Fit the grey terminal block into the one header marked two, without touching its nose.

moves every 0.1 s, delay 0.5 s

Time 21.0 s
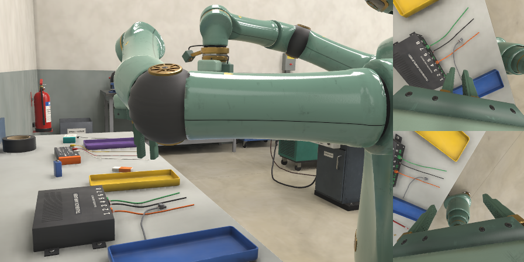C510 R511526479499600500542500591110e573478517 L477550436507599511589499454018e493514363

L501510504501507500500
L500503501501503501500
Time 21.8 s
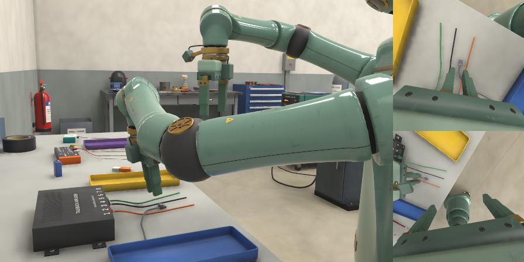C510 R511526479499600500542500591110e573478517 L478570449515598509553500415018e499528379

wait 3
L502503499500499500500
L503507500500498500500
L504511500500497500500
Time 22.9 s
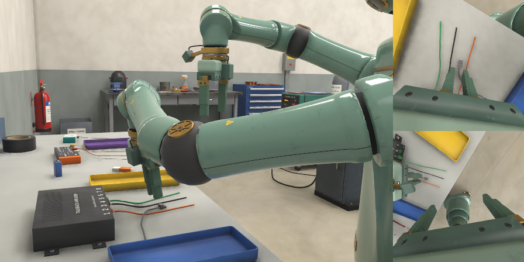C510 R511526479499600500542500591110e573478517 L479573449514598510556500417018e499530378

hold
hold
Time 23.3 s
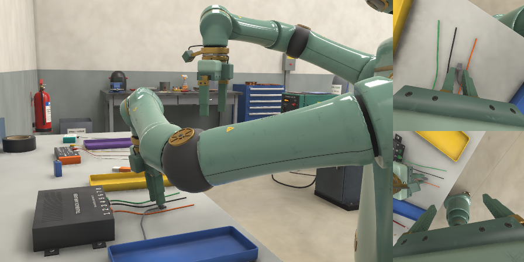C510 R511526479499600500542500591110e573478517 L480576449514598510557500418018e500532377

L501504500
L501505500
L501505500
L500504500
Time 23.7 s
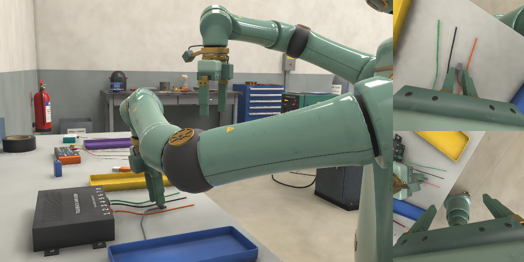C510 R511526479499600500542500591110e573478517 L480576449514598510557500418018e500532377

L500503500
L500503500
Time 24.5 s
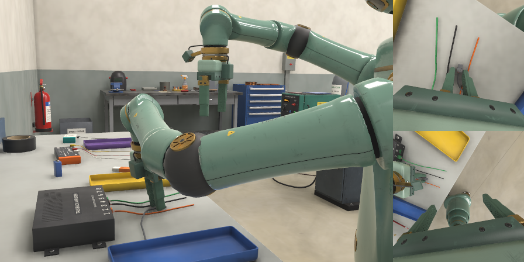C510 R511526479499600500542500591110e573478517 L480579449514598510557500418018e501534378

hold
L501500500500500500497
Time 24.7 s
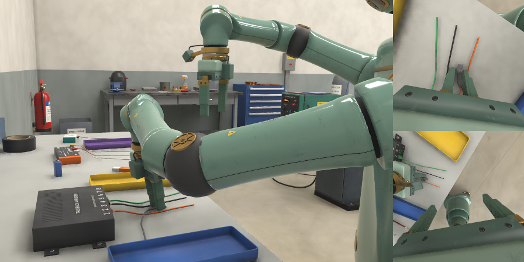C510 R511527479499600500542500591110e573478517 L480579449514598510557500418018e501534378

hold
L501499500
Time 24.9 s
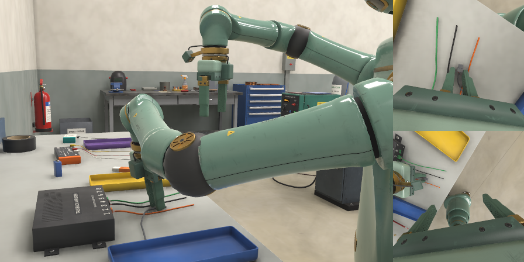C510 R511526479499600500542500591110e573478517 L480579449514598510557500418018e501534378

L500500500
L500501499
L500501499500500500485
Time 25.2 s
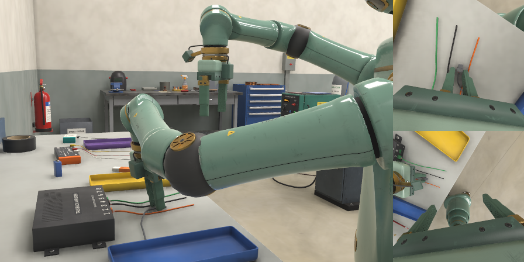C510 R511526479499600500542500591110e573478517 L480579449514598510557500418015e501534378

hold
hold
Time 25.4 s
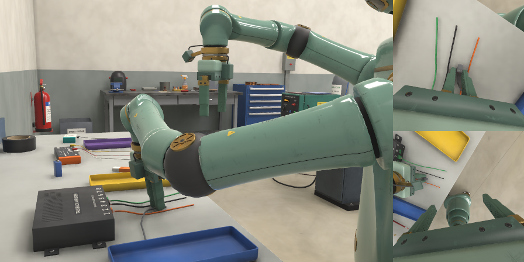C510 R511526479499600500542500591110e573478517 L480579449514598510557500418015e501534378

hold
hold
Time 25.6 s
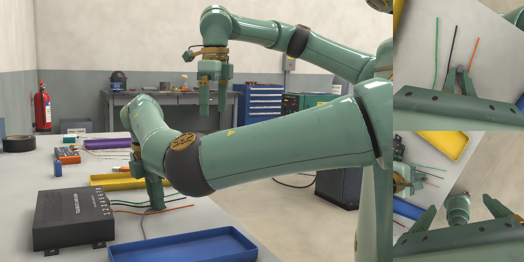C510 R511526479499600500542500591110e573478517 L480580449514598510557500418015e501534378

hold
L502491499500493500500
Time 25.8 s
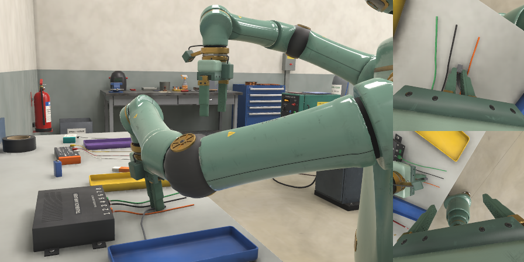C510 R511526479499600500542500591110e573478517 L480580449514598510557500418010e501534378

L503483499500485500500
L502483496500476500500
L501489494500468499500
L499494492501464499500
L497497491501463499500
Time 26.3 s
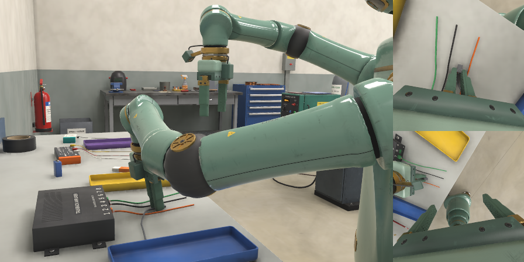C510 R511527479499600500542500591110e573478517 L480580449514598510558500418010e500534377

L496499489500463499500
L496499489500462499500
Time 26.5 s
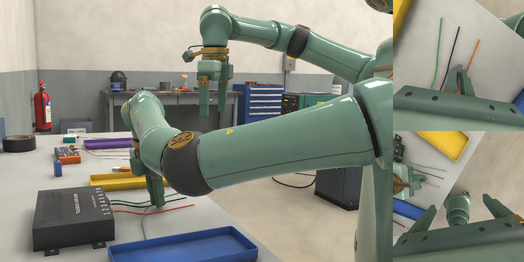C510 R511526479499600500542500591110e573478517 L480575449512599512568500427010e499532374

L496500489500462500500
L496500489500463500500
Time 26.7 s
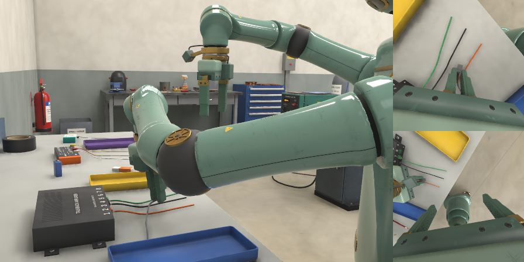C510 R511526479499600500542500591110e573478517 L480574447509598515584500446010e497531370

L496500489500463500500
L496499488500463499500
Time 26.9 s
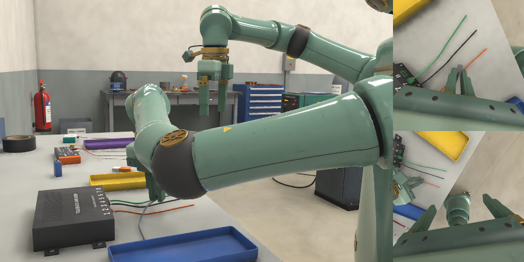C510 R511527479499600500542500591110e573478517 L479573445505598518596500471010e496531366

L496499488500462499500e498496492
L496500488500463500500
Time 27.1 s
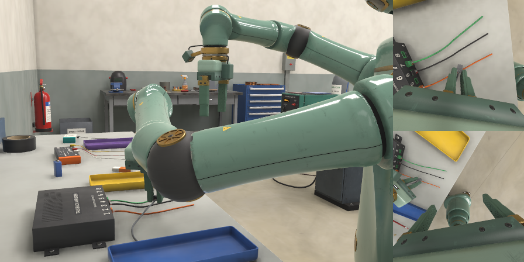C510 R511527479499600500542500591110e573478517 L478573443500598518600500498010e496530363

L496500488500463500500
L496499487500463500500
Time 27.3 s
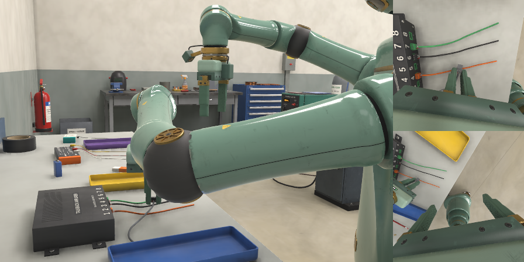C510 R511526479499600500542500591110e573478517 L478574441495598518597500525010e495529360

L497499487500462500500
L498500488500462500500
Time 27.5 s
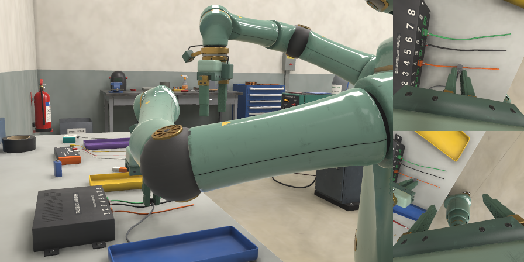C510 R511526479499600500542500591110e573478517 L477573438491598516587500550010e494528358

L497500488500462500500
L495500487500463500500
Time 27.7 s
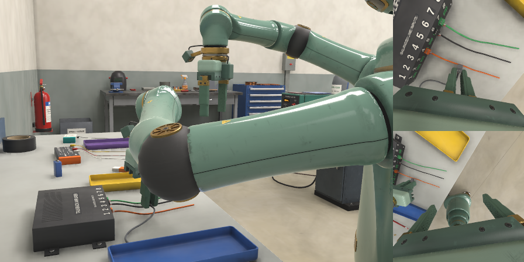C510 R511527479499600500542500591110e573478517 L476574436486598513570500571010e494527357

L491502487500464500500
L488504488500467500500
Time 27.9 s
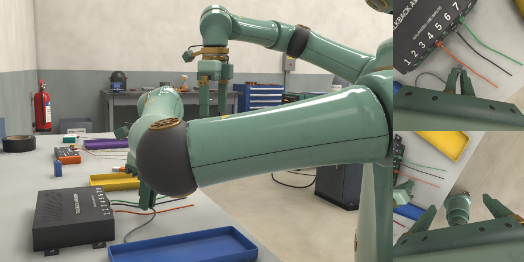C510 R511526479499600500542500591110e573478517 L475574433483598509549500587010e493524357

L487504490500476500500
L488502493500486501500
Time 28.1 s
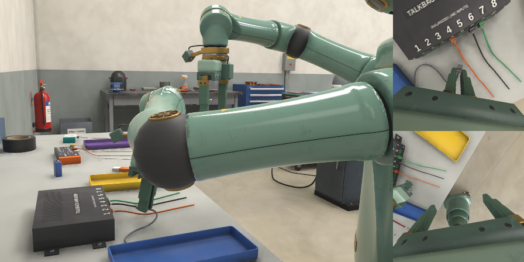C510 R511526479499600500542500591110e573478517 L474574431481598504523500597010e493522357

L492501496500494501500
L495500498
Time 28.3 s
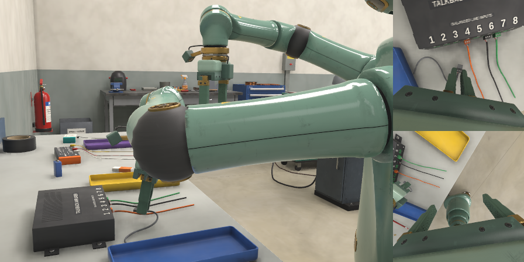C510 R511526479499600500542500591110e573478517 L473574428481598499496500600010e493520357

hold
hold
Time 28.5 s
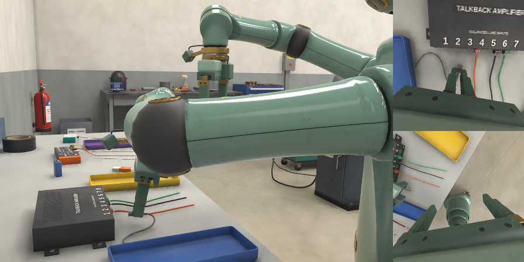C510 R511526479499600500542500591110e573478517 L470575425482598495473500596010e493519357

hold
hold
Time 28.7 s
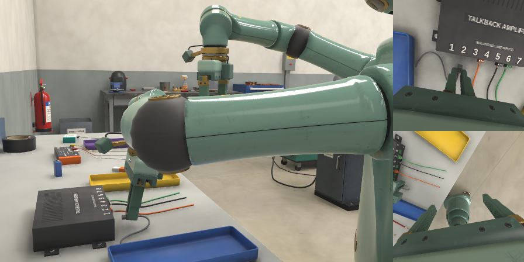C510 R511527479499600500542500591110e573478517 L468576424481598493466500594010e492519357

L497500498
L494500496499500501500
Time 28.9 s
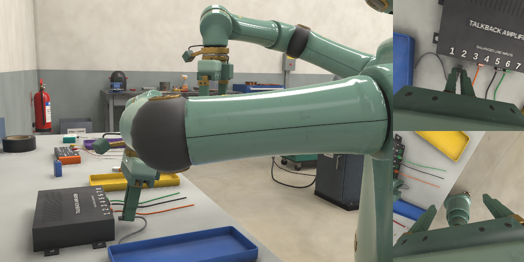C510 R511526479499600500542500591110e573478517 L467576424481598493465500594010e492519357

L494500496
L496499498
L497499499
L497499499
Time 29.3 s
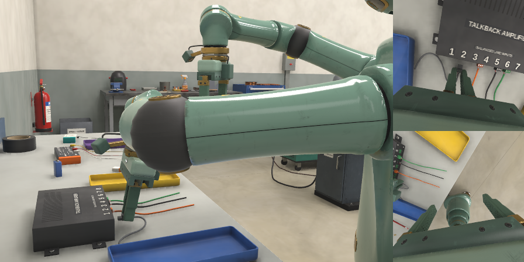C510 R511526479499600500542500591110e573478517 L467576424481598493466500594010e492519357

L497499498
L497499498
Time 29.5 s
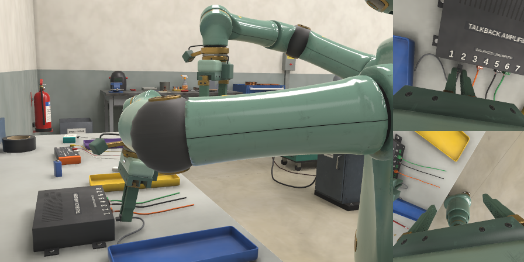C510 R511526479499600500542500591110e573478517 L465576423481598492465501594010e492519357

hold
hold
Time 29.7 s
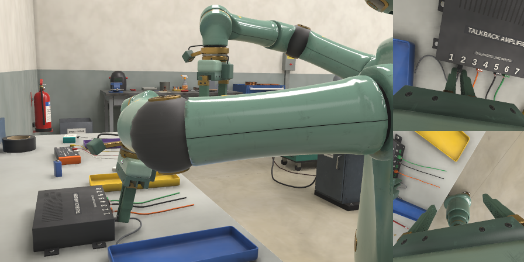C510 R511526479499600500542500591110e573478517 L464576423480598492465501594010e492519357

hold
L497499499
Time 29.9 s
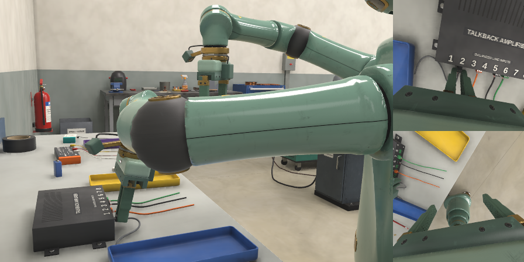C510 R511526479499600500542500591110e573478517 L464576423481598492466501594010e493519357

L495499498
L494499498
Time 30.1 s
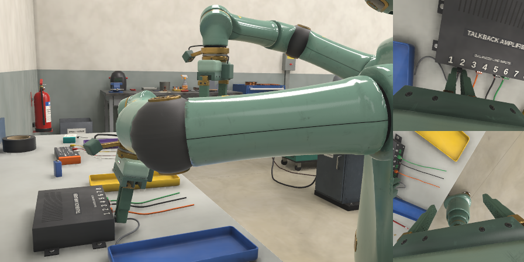C510 R511526479499600500542500591110e573478517 L463576422481598492465501594010e492519357

L493499497
L492499497
L491499497
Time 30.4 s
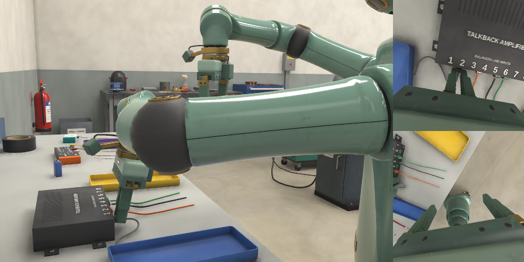C510 R511526479499600500542500591110e573478517 L463576422481598492465501594010e493519357

L491499497
hold
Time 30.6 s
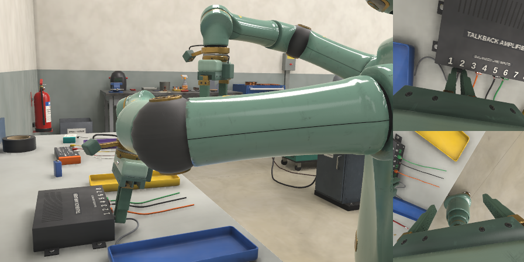C510 R511526479499600500542500591110e573478517 L463576422482598492466501594010e493519357

hold
hold
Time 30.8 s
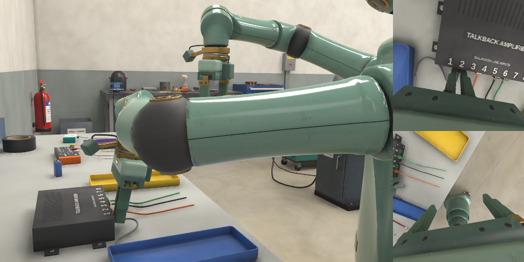C510 R511526479499600500542500591110e573478517 L463576422482598493466501594010e493519357

L497500499
L499500500
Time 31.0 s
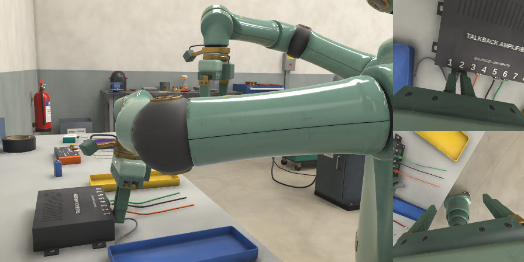C510 R511526479499600500542500591110e573478517 L462576422482598492466501594010e493519357

L501500500
L503500501500500501500
hold
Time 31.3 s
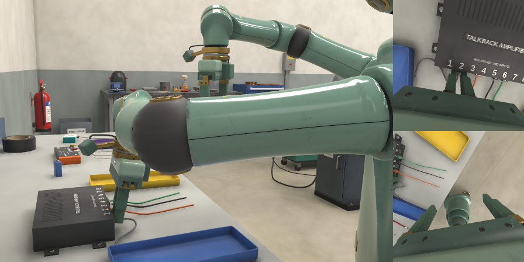C510 R511526479499600500542500591110e573478517 L462576422482598492466501594010e493519357

hold
L502499500500500500513
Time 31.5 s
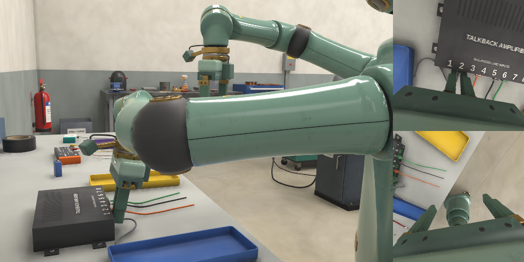C510 R511526479499600500542500591110e573478517 L462576422481598492465501594010e493519357

R501499500
L500499500
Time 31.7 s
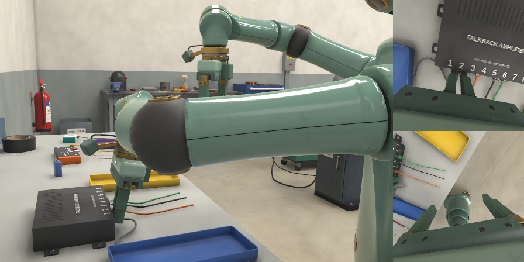C510 R511527479499600500542500591110e573478517 L462576422480598492465501594010e492519357

L500499500
L502495500
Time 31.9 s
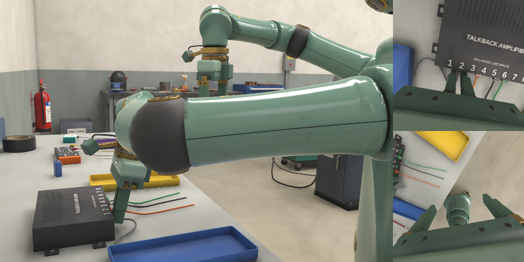C510 R511527479499600500542500591110e573478517 L462576422480598492465501594010e492519357

L504489501
L508482502
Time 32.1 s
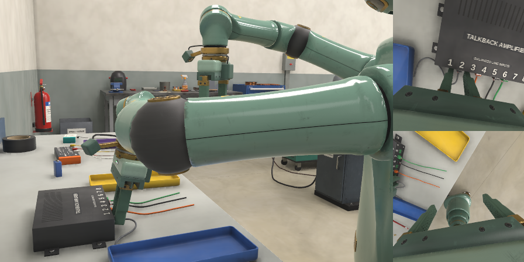C510 R511526479499600500542500591110e573478517 L462576422480598492465501594023e492519357

L511477504500500500540
L516473505500500499540e499486502
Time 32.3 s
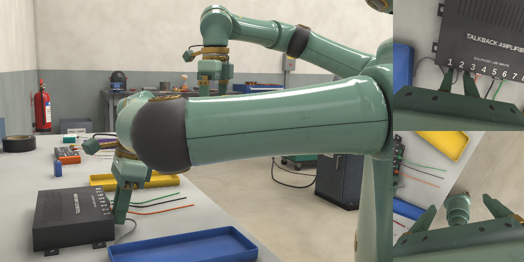C510 R511526479499600500542500591110e573478517 L462576422480598492465501594023e492519357

L519471507500500499540
L518475507500500500540
